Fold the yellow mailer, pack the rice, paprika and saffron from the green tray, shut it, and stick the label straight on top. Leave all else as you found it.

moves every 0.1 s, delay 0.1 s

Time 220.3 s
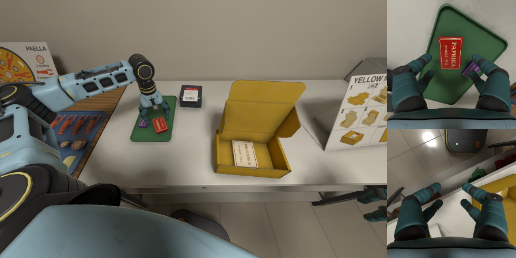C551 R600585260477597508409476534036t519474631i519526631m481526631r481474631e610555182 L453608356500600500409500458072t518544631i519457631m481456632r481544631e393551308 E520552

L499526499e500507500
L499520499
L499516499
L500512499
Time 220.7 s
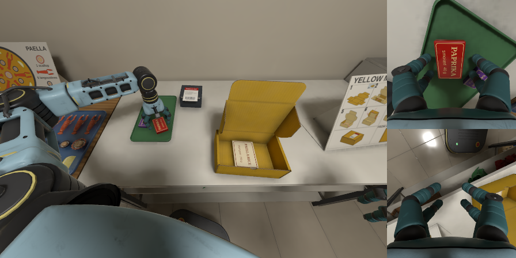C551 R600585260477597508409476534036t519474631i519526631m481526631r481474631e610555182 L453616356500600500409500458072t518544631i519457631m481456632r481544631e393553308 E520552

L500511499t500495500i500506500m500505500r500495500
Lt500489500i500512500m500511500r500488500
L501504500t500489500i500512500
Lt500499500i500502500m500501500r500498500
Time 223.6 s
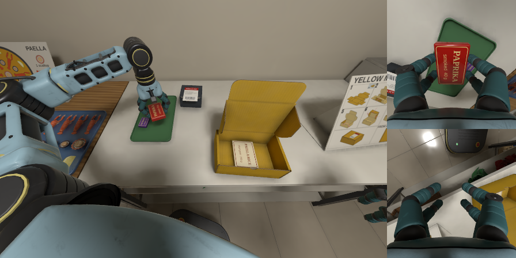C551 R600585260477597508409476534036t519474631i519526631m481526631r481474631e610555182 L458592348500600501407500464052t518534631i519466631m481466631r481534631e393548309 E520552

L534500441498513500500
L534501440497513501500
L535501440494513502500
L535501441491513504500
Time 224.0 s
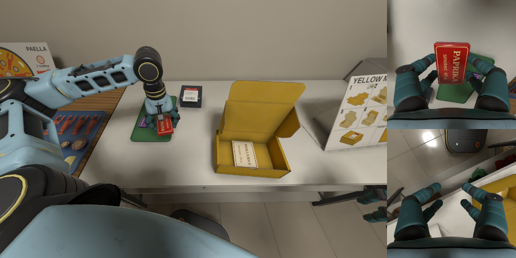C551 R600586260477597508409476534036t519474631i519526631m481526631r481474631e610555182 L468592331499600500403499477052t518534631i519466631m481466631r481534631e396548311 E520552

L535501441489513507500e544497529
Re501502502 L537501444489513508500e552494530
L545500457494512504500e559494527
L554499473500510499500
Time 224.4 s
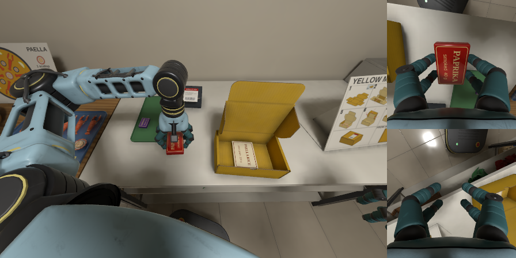C551 R600586260477597508409476534036t519474631i519526631m481526631r481474631e610555182 L480593311492599491401491492052t518534631i519466631m481466631r481534631e409547320 E520552

L561498486504509494500
R499499500 L565498491506508492500
L566499493506508492500
L567499493506507492500
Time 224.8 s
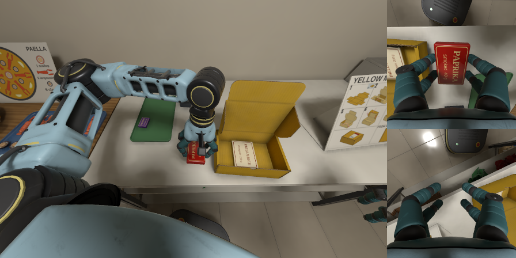C551 R600586260477597508409476534036t519474631i519526631m481526631r481474631e610555182 L503592304494600495400494504052t518534631i519466631m481466631r481534631e435545327 E520552

L567500494504505494500
L567500495e561495493
L567501496
L563502497
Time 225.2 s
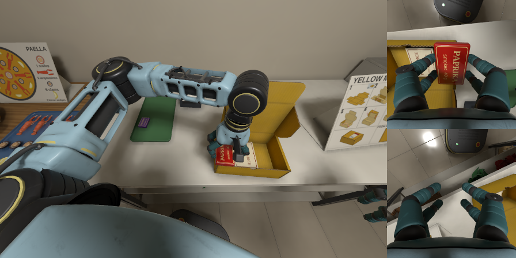C551 R600586260477597508409476534036t519474631i519526631m481526631r481474631e610555182 L523592303498600499400498509052t518534631i519466631m481466631r481534631e451544326 E520552

L545502497501500498500
hold
hold
L500499499
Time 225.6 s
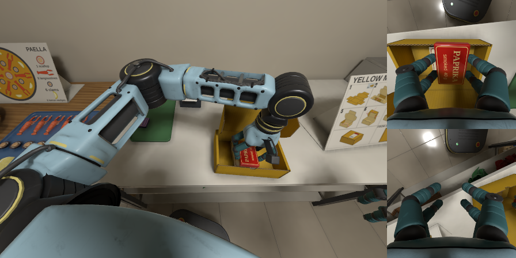C551 R600586260477597508409476534036t519474631i519526631m481526631r481474631e609555182 L539593302498600499400499509052t518534631i519466631m481466631r481534631e466544322 E520552

hold
hold
L507500513
L514501525
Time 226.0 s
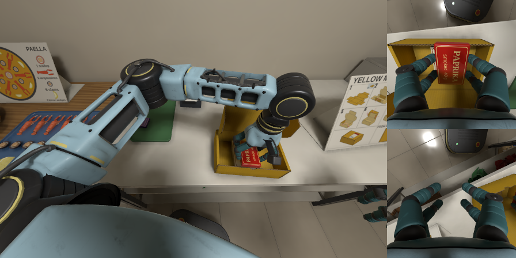C551 R600586260477597508409476534036t519474631i519526631m481526631r481474631e610555182 L540592302500600500400500509052t518534631i519466631m481466631r481534631e466544322 E520552

L517503532
L516507529
L510514520
L504522509501500499500
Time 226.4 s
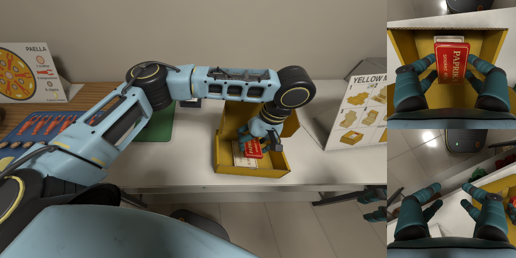C551 R600586260477597508409476534036t519474631i519526631m481526631r481474631e610555182 L545594311499600499400499509052t518534631i519466631m481466631r481534631e469545321 E520552

L500531503e502511500
Re500500499 L499537500
L499537500
L499533499
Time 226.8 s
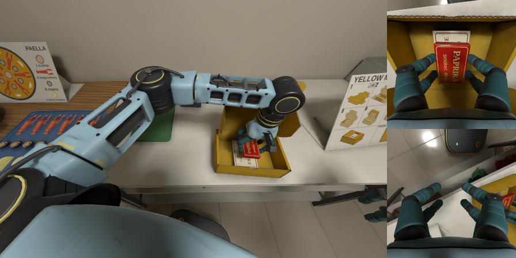C551 R600585260477597509409476534036t519474631i519526631m481526631r481474631e610555182 L547602314500600500400500509052t518534631i519466631m481466631r481534631e470547321 E520552

L498526499
L498519499
hold
L499505500
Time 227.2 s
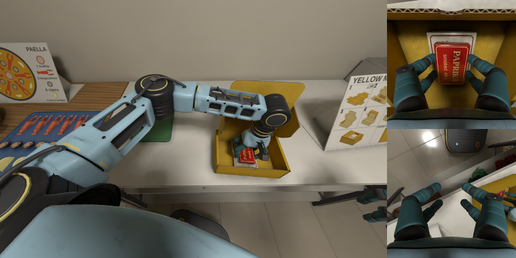C551 R600586260477597508409476534036t519474631i519526631m481526631r481474631e610555182 L546613314500600500400500509052t518534631i519466631m481466631r481534631e470552321 E520552

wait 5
R498499500
hold
hold
hold
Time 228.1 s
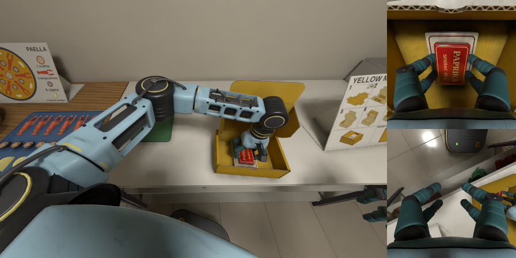C551 R600586260477597508409476534036t519474631i519526631m481526631r481474631e610555182 L547615314500600500400500509052t518534631i519466631m481466631r481534631e470553321 E520552

Lt500488498i500521495m500520496r500480496
Lt500496500i500507499m500507499r500493499
Lt500501500i500499500m500499500r500501500
Lt500503500i500497500m500497500r500503500
Lt500505500i500495500m500495500r500505500
Lt500508500i500491500m500492500r500508500
Lt500506500i500493500m500494500
Lt500503500i500496500r500504500
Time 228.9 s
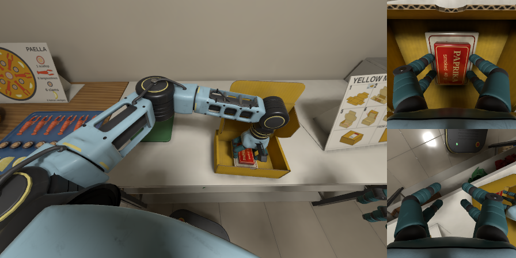C551 R600586260477597508409476534036t519474631i519526631m481526631r481474631e610555182 L547615314500600500400500509068t518543631i519458631m481458631r481542631e470553321 E520552

hold
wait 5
L498496499
L498481498
L498463496
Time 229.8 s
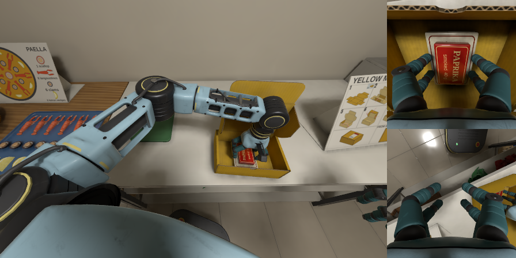C551 R600586260477597508409476534036t519474631i519526631m481526631r481474631e610555182 L546614314500600500400500509070t518543631i519457631m481457631r481543631e470553321 E520552

L496452492
L493451485
L483459476500498500500
L472468469500495501500t500502500i500498500m500498500r500502500
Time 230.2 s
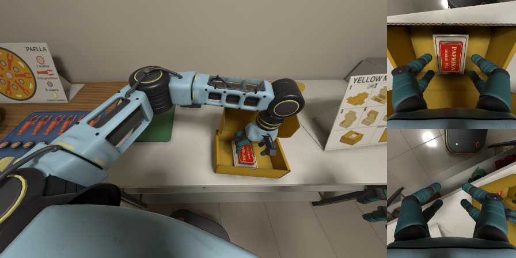C551 R600586260477597508409476534036t519474631i519526631m481526631r481474631e610555182 L545599311501600500400501509070t518543631i519457631m481457631r481543631e469547321 E520552

L457481476500489501500
L444491488499483501500
L436497498499479500500e443500514
L433499502499477501500e440498510
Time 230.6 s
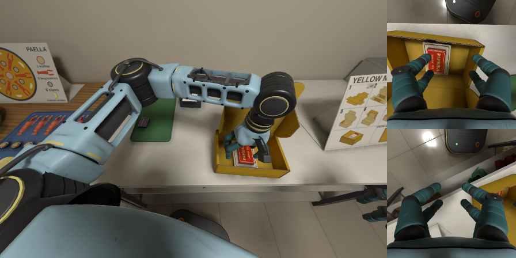C551 R600586260477597509409476534036t519474631i519526631m481526631r481474631e610555182 L531593304501600501400501496073t518545631i519456631m481455631r481544631e459544325 E520552

L432500503499476501500
L433500503499476502500
L434500503498476503500
L435501505497477504500
